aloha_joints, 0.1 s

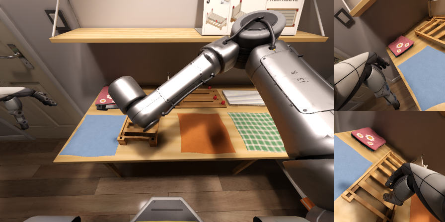R joints 107 24 -90 128 67 -85 127, 460 125 886, -8 0 -100, 100 4 -8, 22, tips 15 32 134, 25 69 136, 6 70 135, -11 70 132. L joints -12 75 39 137 77 -89 34, 431 496 960, 0 0 -100, -100 0 0, 104, tips 9 10 133, 25 -112 135, 6 -113 135, -11 -113 131. Torso joints 575. Base. Head 0 45. Camera 135 3 1276, 70 0 -71, 0 -100 0
[-0.211, 1.307, 0.675, 2.393, 1.348, -1.546, 0.592, 1.00, 0.009, 0.010, 0.133, 0.025, -0.112, 0.135, 0.006, -0.113, 0.135, -0.011, -0.113, 0.131, 1.861, 0.424, -1.572, 2.227, 1.174, -1.479, 2.217, 0.21, 0.015, 0.032, 0.134, 0.025, 0.069, 0.136, 0.006, 0.070, 0.135, -0.011, 0.070, 0.132, 0.575, 0.000, 0.000, 0.000, 0.001, 0.786]

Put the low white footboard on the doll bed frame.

[-0.211, 1.308, 0.675, 2.392, 1.349, -1.546, 0.593, 1.00, 0.009, 0.010, 0.133, 0.025, -0.112, 0.135, 0.006, -0.113, 0.135, -0.011, -0.113, 0.131, 1.813, 0.453, -1.521, 2.222, 1.182, -1.458, 2.066, 0.21, 0.015, 0.032, 0.134, 0.025, 0.070, 0.136, 0.006, 0.070, 0.135, -0.011, 0.070, 0.132, 0.574, 0.000, 0.000, 0.000, 0.002, 0.786]
